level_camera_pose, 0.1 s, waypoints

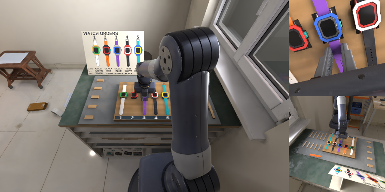R 3 608 457, 0 100 -1, 100 0 -1, 19. Base. Head 0 52. Camera 1522, 0 79 62, 100 0 0
R501652364500600499600500499019 B500500500 E500500

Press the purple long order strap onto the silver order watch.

R501652364500600499600500498011 B500499500
